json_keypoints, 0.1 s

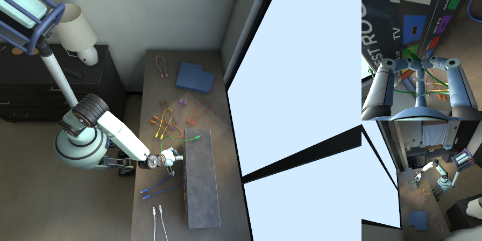R 501 -259 164, 66 17 -73, -73 37 -57, 1, tips 0 -8 129, 8 2 133, -9 2 133. Base. Camera 411 -524 1208, 13 43 -89, 98 -20 5
{"arm": {"points": [422.0, -279.9, 251.7, 509.0, -263.0, 170.1, 493.6, -255.1, 158.0], "thumb": [0.0, -7.8, 129.3], "index": [8.5, 2.2, 133.4], "middle": [-8.9, 2.0, 133.5]}, "base": [0.0, 0.0, 0.000]}

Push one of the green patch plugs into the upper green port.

{"arm": {"points": [423.1, -280.3, 251.7, 509.7, -263.2, 169.8, 495.1, -255.7, 158.3], "thumb": [0.0, -0.4, 124.9], "index": [-9.5, -5.8, 118.1], "middle": [9.1, -5.5, 118.0]}}
